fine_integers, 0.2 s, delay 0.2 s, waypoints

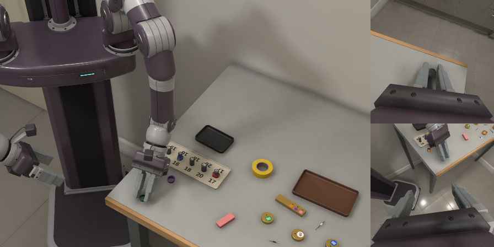R 425 -37 145, -11 67 -73, 92 35 18, 94. L 449 197 22, 57 -35 -75, -52 -86 0, 22. Camera 1432 192 1283, -70 9 -71, 14 99 0
42538,-3695,14478,-13662,-21406,-7416,9400,44906,19658,2176,26657,-7372,10159,2247

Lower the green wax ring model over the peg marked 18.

42554,-3644,14459,-13660,-21409,-7426,9400,44165,20747,5145,26639,-7366,10261,2006
